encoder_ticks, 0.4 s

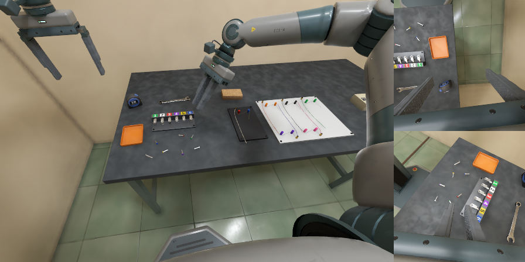R joints 110 40 -114 98 -48 60 -65, 588 -118 150, -16 49 -86, 95 30 0, 25. L joints 114 35 -102 77 -72 97 -140, 688 269 273, 0 0 -100, 0 100 0, 128. Torso joints 625. Camera 132 -16 546, 63 -13 -77, -21 -98 0
3295,2502,745,3166,1503,2736,1308,25,3346,2450,890,2920,1232,3150,459,128,625

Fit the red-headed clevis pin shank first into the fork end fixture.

3273,2532,673,3309,1407,2442,1550,25,3346,2450,890,2919,1232,3150,459,128,625
